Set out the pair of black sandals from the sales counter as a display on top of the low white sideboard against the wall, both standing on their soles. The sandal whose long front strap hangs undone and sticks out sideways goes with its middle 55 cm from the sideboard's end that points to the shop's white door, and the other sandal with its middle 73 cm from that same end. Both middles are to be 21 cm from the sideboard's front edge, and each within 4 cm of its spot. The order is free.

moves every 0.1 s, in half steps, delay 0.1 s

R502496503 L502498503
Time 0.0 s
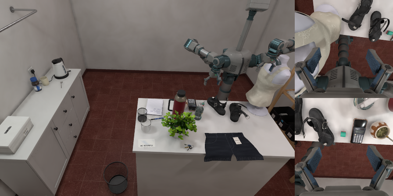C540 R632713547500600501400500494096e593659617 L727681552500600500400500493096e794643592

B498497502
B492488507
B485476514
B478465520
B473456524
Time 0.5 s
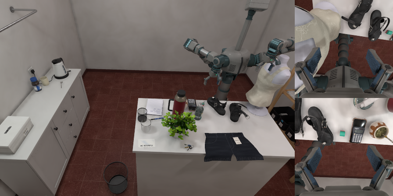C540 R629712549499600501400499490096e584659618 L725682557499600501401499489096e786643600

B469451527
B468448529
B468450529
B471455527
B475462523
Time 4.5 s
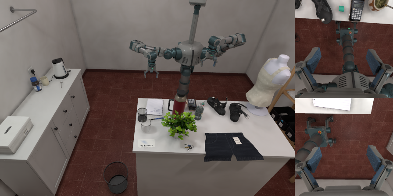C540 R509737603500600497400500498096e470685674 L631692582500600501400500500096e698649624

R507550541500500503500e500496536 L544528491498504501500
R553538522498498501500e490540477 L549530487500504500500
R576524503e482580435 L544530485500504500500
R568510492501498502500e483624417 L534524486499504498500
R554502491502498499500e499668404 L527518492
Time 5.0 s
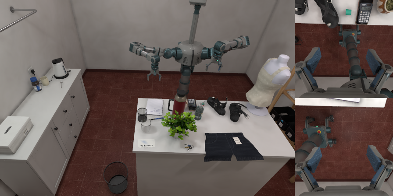C540 R521746608498600497400498497096e468699668 L642700579500600500400500504096e707655624

R548500493e521664400 L520514497500502500500
R557498491500498500500e535620396 L525516496500504500500
R582498484501496502500e549572380 L539524492500504500500
R604498480501494502500e556532374 L550534486500504500500
R612498478e560506382 L556538484500506500500
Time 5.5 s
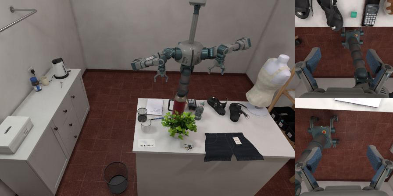C540 R540747603499600497400499494096e478727638 L650707576500600500400500508096e713659624

R611498479500496500500e564492394 L554536485500506500500
R608498482502494499500e563480405 L551534488498506501500
R606498483500494497500e561466416 L549534487
R603500482500496497500e569458423 L549534487499504498500
R605500481500496497500e571452429 L547534486499506498500
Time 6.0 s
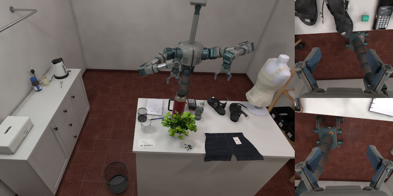C540 R569747597498600498401498490096e497720611 L664718571500600500401500513096e722667626

R605500481500496497500e575444436 L547534486500506500500
R606500480500496497500e580440443 L550534486500504500500
R605498478499496496500e581444451 L550534486499504498500
R604500480499496496500e588470456 L549536487499506498500
R604498480501496494500e594490461 L547534486498506501500
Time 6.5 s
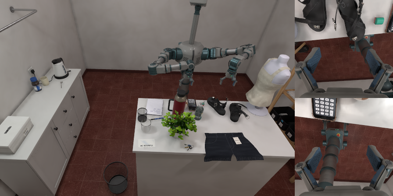C540 R597748591498600498401498486096e520706596 L677728567500600500402500518096e728674627

R605500481502494496500 L547536486500504500500
R604500480 L547534486499504498500
R604502480500496497500 L546534487499506498500
R604502480499496496500 L544534485500506500500
R602500481499496496500 L544534485500504500500e508518501
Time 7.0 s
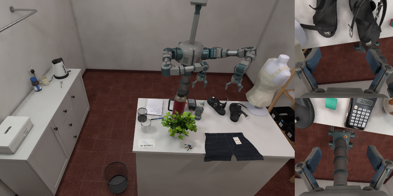C540 R626749585498600499402498482096e548705589 L691739562499600501403499523096e733681629

R601500479502496496500 L544534485499504498500
R601500479502496496500 L541532488497506500500
R601500479499496496500 L540528489
R592500481499496496500 L534524491499504498500
R573500486499496496500 L523518494
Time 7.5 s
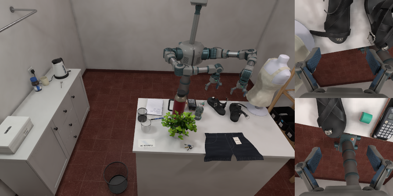C540 R654750579498600500402498478096e576703592 L703748558499600500404499527096e736686630

R548500490 L515510496
R521498494 L504502499
hold
hold
L494494502
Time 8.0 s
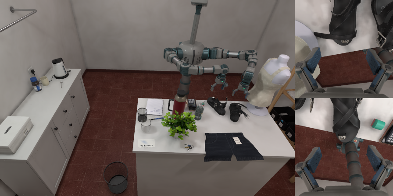C540 R661750578499600500403499477096e583703594 L705750557500600500404500528096e736687630

hold
hold
R497496502 L498494504
R495496504 L497492505
hold
hold
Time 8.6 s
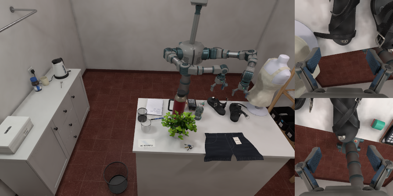C540 R661750578500600500403500477096e582703594 L705750557500600500404500528096e736686630

R497496502
hold
R497500500497498500500 L497502500498502501500
R498508494492498499500 L496508495491502502500
R500520484483498495500 L496518488484502505500
R501532476475498491500 L497530480476504509500
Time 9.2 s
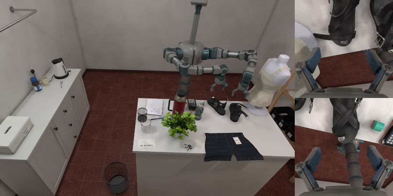C540 R661751576500600495403499476096e581704594 L704751556499600496404500529096e738688631

R502540468470498491500 L495540474469504509500
R504546463465496492500 L494544469465504510500e519530518
R504552463467496490500 L492550468466504512500e514532512
R503556465473498491500 L491556469472504509500e508530504
R502554468481498495500 L491558472479504506500
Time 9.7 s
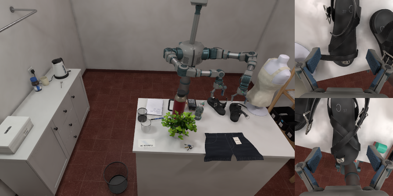C540 R662765567509594468404500473096e578709592 L703765548489594469405500532096e742696635

R505550473489498496500 L489550476488502504500
R504546479 L490546480
R502544483 L489542483
R502538486 L492538486
R500528490 L493528491
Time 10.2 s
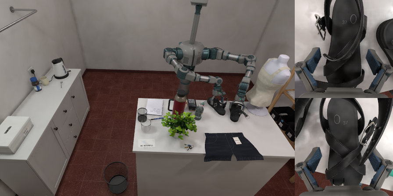C540 R664779560511592462404500473096e580716593 L701779541486592463406499533096e739701629

R501516494 L493516495
hold
hold
R497496502500500500460 L498496504499500498460
R497496502500500500460 L497496502499500498460
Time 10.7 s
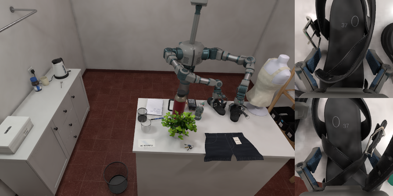C540 R664783558511592462404500473096e581718594 L701782540486592463406499533096e738702628

R497496502500500500460 L498496501500500500460
L498496501500500500460
L500498503500500500490
L498498504500500500490
R497498502500500500460 L498498504500500500490
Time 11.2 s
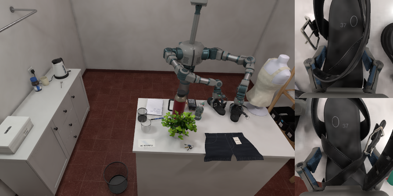C540 R664783558511592462404500473094e581718594 L701782540487592462406500533077e738702628

R498498504500500500460
R498498504500500500490
R498498504500500500490
R498498504500500500490
hold
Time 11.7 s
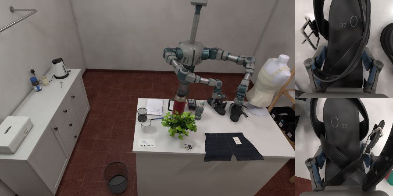C540 R664783558511592462404500473075e581717594 L701782540487592462406500533077e738702628

hold
hold
hold
hold
hold
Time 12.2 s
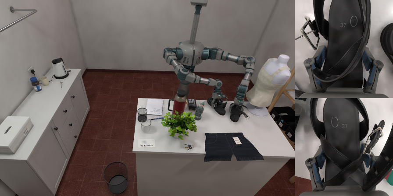C540 R664783558511592462404500473075e581717594 L701782540487592462406500533077e738702628

R495480507 L496476508
R492458509 L494452515
R489434511 L490424520
R482420516 L489412529e513466526
R476418521500502500500 L487410538500496500500
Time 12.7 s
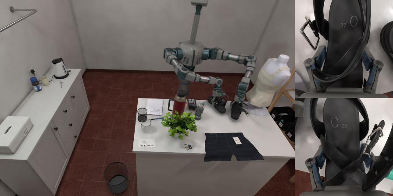C540 R663773560511592462404500473075e577711592 L700772543486592462406500533077e741697633

R471420525500504500500 L480416549500492500500
R463424531500506500500 L475424563500490500500
R455426540500508500500 L474430574500486500500
R447430546500510500500e466468496 L472434581502484499500
R444432549501512502500e465472497 L471436583503484500500
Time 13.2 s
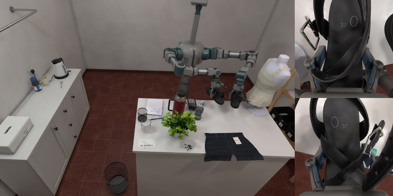C540 R654754568509591461403500477075e567700590 L695752558490591460403500523077e747692645

R444434549501512502500 L471436583503482500500
R444434549501510502500 L469436583501482502500
R444438549501510502500 L470440585500482500500
R447438546500512500500 L472442581502484499500e503482523
R457448539500510500500 L476450567503488500500
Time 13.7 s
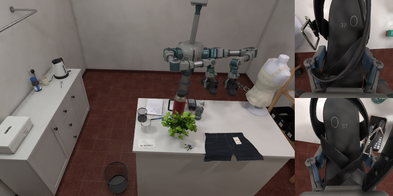C540 R639737581505592460401500487075e557691591 L688736581497591459400500507077e749689655

R468462528501506502500 L483462549503490500500
R484480515 L490478526
R494492505
R498496501 L498496501
hold
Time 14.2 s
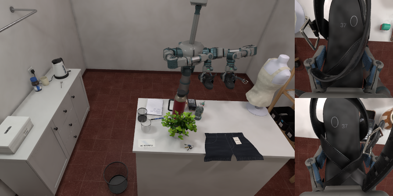C540 R634731585503592461400499491075e555688591 L685730589499592460400500501077e750687656

hold
hold
R497494505 L495494504
R495494504 L495494504
R495494504 L495494504
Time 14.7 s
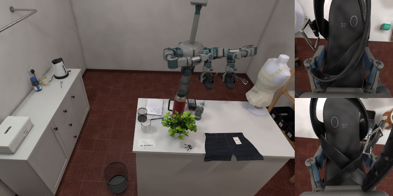C540 R634731586503592461400499491075e555688591 L685730589499592460400500501077e750687656

hold
hold
hold
B500497496
B498486485
B495472471
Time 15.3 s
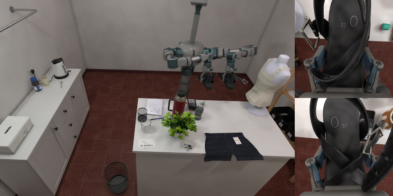C540 R633731585502592460400499492075e550688593 L684731588498592460400499502077e747687653

B493459457
B491448446
B490442439
B490441437
B490445440
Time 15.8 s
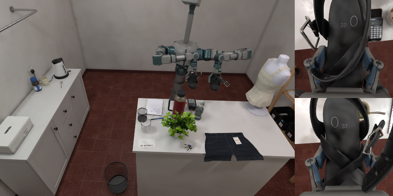C540 R587731588495592461401500511075e502688613 L638730581492592462402500521077e708685630

B491452447
B493463457
B495476471
B498490487
B501492492
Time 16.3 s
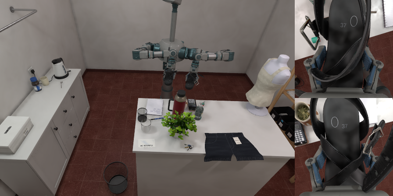C540 R549730598490592462403501526075e482688629 L598730583487592463407501536077e686689623

B505482484
B510467472
B513454462
B515444455
B516441450
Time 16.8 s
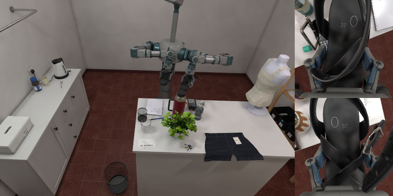C540 R531731597484592464407498535075e451688642 L579732578480592466411498545077e654685608

B515443450
B514450454
B512460461
B509472471
B505485483
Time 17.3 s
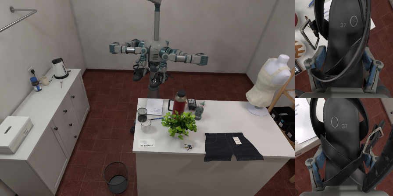C540 R479730611481592466414501551075e420688661 L523730585478592468420501560077e616688599

B503494492
B508491489
B518480479
B527468469
B533459460
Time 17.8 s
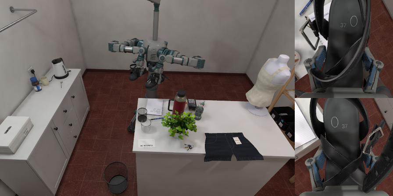C540 R472730610475591468417497556075e407688667 L514731580472591470423498564077e597688591

B537454454
B539454452
B537458455
B533465460
B526475469
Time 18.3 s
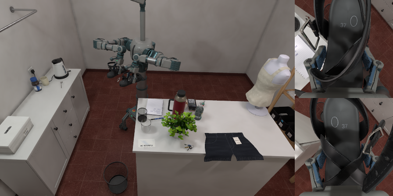C540 R418731622473592471428501569075e370688687 L455730586471592474436501576077e545686578

B516485480
B507494490
B508497492
L515496496500500503500 B519494484
B533488473
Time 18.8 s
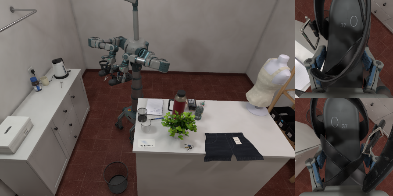C540 R408730624471592473432499573075e365687688 L442730585468592476440500580077e536689575

B544483464
B552480458
B555480455
B555481455
B550484459
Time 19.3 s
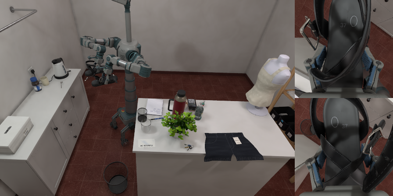C540 R372731624468592478443499582075e338688698 L401731581465592481451500587077e490686559

B541488467
B529492476
B515497487
B508501493
B514506489
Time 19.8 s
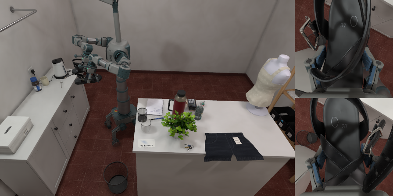C540 R345731629466592482452500588075e320688703 L368731583464592485462500592077e457688549

B527511479
L489502493 B539515469
B548517462
B554519458
B555520458
